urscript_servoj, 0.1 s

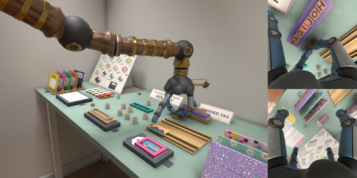R joints 48 56 -54 101 64 -116 33, 712 -308 260, 8 19 -98, 100 1 9, 195, tips 0 -110 179, 109 0 179, 0 109 179, -109 0 179. L joints 13 62 -65 47 53 -87 113, 866 132 18, 0 0 -100, -8 -100 0, 7, tips 0 14 163, 141 0 162, 0 -13 163, -142 0 161. Torso joints 389. Camera 239 -250 329, 66 70 -27, 73 -68 2
servoj([0.8395, 0.9807, -0.9388, 1.7589, 1.1113, -2.0188, 0.5758]) # right
rq_move(0) # right
set_thumb([0.000, -0.110, 0.179]) # right
set_index([0.109, 0.000, 0.179]) # right
set_middle([0.000, 0.109, 0.179]) # right
set_ring([-0.109, 0.000, 0.179]) # right
servoj([0.2333, 1.0815, -1.1361, 0.8154, 0.9281, -1.5109, 1.9792]) # left
rq_move(246) # left
set_thumb([0.000, 0.014, 0.163]) # left
set_index([0.141, 0.000, 0.162]) # left
set_middle([0.000, -0.013, 0.163]) # left
set_ring([-0.142, 0.000, 0.161]) # left
set_torso([0.389])

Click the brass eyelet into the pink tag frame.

servoj([0.8399, 0.9807, -0.9387, 1.7600, 1.1115, -2.0193, 0.5762]) # right
servoj([0.2441, 1.0848, -1.1322, 0.8448, 0.9264, -1.5327, 1.9903]) # left
rq_move(255) # left
set_thumb([0.000, 0.009, 0.160]) # left
set_index([0.140, 0.000, 0.162]) # left
set_middle([0.000, -0.005, 0.158]) # left
set_ring([-0.137, 0.000, 0.165]) # left
